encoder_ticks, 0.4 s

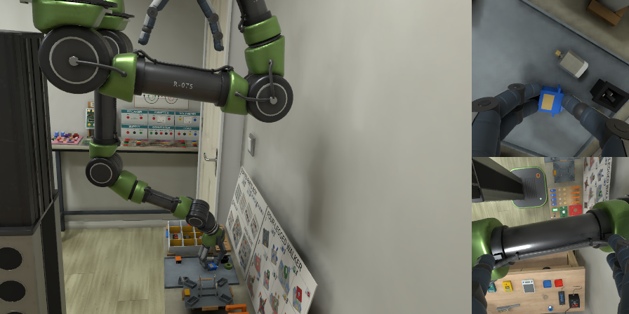R joints -4 76 129 -3 115 2, 274 -203 1619, 0 0 -100, 100 0 0, 126, tips 0 -75 146, 12 74 147, -12 74 147. L joints -7 -9 80 -30 -38 -132, 432 214 822, 0 -1 -100, 92 39 0, 22, tips 0 20 145, 12 -18 147, -12 -20 147. Torso joints 829. Base. Camera 235 -981 1625, 20 93 -30, 98 -18 8
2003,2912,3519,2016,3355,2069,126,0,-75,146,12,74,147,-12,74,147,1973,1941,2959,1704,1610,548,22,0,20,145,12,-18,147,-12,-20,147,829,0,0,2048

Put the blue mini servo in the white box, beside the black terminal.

2003,2912,3519,2016,3354,2069,126,0,-75,146,12,74,147,-12,74,147,1972,1934,2985,1715,1593,535,8,0,15,144,12,-13,145,-12,-14,145,829,0,0,2048
